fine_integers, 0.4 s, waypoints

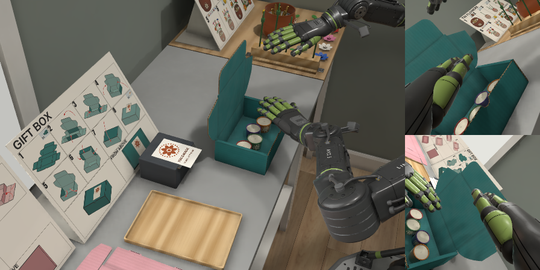R 506 -137 215, 33 22 -92, 61 69 38, 30, tips 55 104 75, 27 144 97, 5 154 102, -17 144 98, -40 122 86. L 465 40 91, 36 -29 -88, -68 56 -47, 29, tips 55 -104 74, 27 -144 97, 4 -153 102, -18 -145 97, -40 -123 85. Base. Camera 265 1055 948, 30 -70 -65, -91 -41 1
50609,-13694,21505,10467,26742,4873,2981,5521,10372,7475,2711,14355,9696,452,15350,10189,-1743,14432,9778,-4017,12247,8551,46489,3975,9138,-12242,25871,-6379,2929,5494,-10422,7433,2688,-14358,9668,421,-15345,10174,-1785,-14508,9716,-4004,-12258,8540,0,0,0

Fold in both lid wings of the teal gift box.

53775,-6946,25018,12023,26122,6061,2985,5593,10392,7448,2717,14352,9700,386,15323,10210,-1732,14424,9769,-4022,12277,8515,47156,2274,1913,-12236,25860,-6363,2936,5495,-10381,7427,2708,-14359,9644,430,-15323,10188,-1791,-14509,9713,-4000,-12209,8579,18,9,2
